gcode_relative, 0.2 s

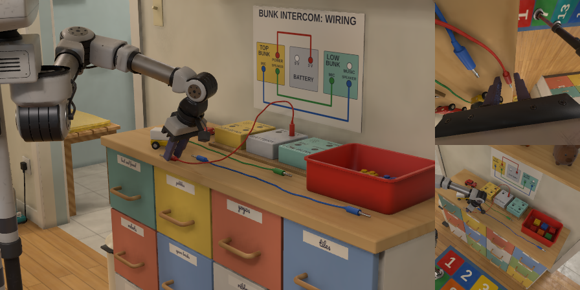R 550 243 18, -31 39 -87, -80 -61 1, 28. Camera 355 -1615 548, 16 95 -26, 98 -17 -2

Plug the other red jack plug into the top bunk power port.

G91 G1 X0.2 Y0.1 Z-2.3
